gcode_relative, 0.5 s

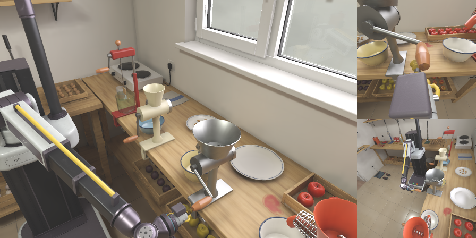R 753 425 999, 0 100 0, 98 0 20, 40. Camera 1165 73 1669, -70 48 -53, 56 83 -1

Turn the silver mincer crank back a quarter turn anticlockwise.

G91 G1 X13.6 Y-0.1 Z31.4
